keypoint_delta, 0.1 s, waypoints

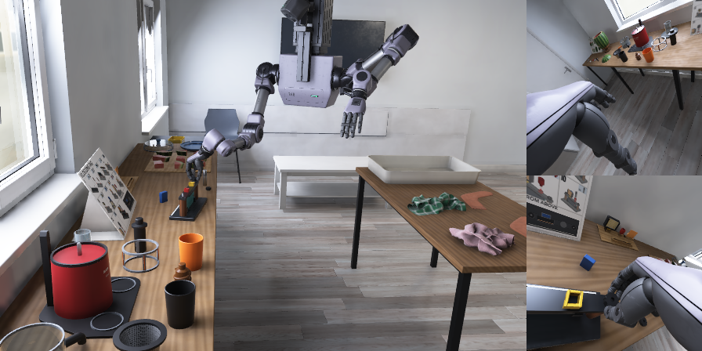R -301 622 2065, 1 100 -1, -85 1 53, 19, tips 14 29 124, 22 64 125, 5 62 125, -12 42 56, -28 39 51. L 351 337 1810, 0 100 0, 41 0 91, 96, tips 15 12 123, 26 -105 124, 5 -106 125, -16 -106 122, -40 -102 103. Base. Camera 743, 1 28 96, 100 -3 0

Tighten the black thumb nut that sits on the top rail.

R499499498470500500525499506t503513497i499494498m500496499r500500501l500500501 L499500500 B500500500
